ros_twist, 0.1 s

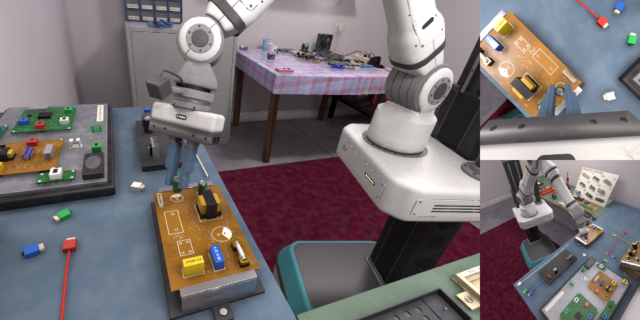R 613 247 73, 15 33 -93, 91 -42 0, 14. Camera 566 654 358, -12 -85 -51, -99 8 9

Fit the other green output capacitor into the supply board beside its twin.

twist: {linear: {x: 0.002, y: 0.004, z: -0.006}, angular: {x: 0.00, y: 0.00, z: 0.00}}
gripper: {position: 0.000}
